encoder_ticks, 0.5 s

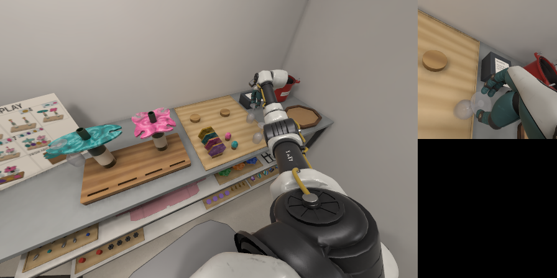R joints 53 49 46 32 -67 -4, 519 -702 144, 0 0 -100, 87 -49 0, 32, tips 15 22 125, 24 67 125, 6 70 126, -10 40 59, -21 40 54. Torso joints 323. Base. Head -35 45. Camera 83 -52 622, 54 -40 -74, -57 -82 3
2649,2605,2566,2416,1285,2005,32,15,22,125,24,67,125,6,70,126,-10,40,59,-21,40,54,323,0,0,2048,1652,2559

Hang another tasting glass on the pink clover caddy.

2587,2602,2746,2405,1186,2117,17,16,33,123,23,63,125,6,65,124,-10,41,57,-21,41,51,323,0,0,2048,1652,2559
